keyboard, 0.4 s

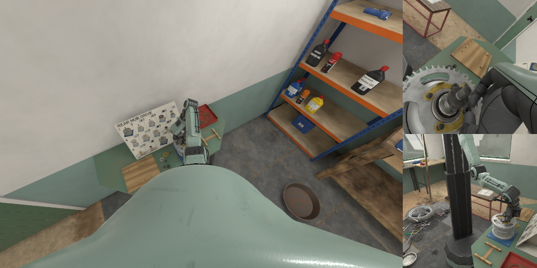R -137 846 505, 7 100 6, -85 9 -53, 3, tips 22 40 129, 24 71 131, 8 53 79, -13 49 71. Base. Head -3 58. Camera 992, 0 85 53, 100 0 0

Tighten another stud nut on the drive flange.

> a1 f4 s3 q34 z2 thumb 0 -1 0 index 0 1 0 middle 0 0 7 ring 0 -1 5
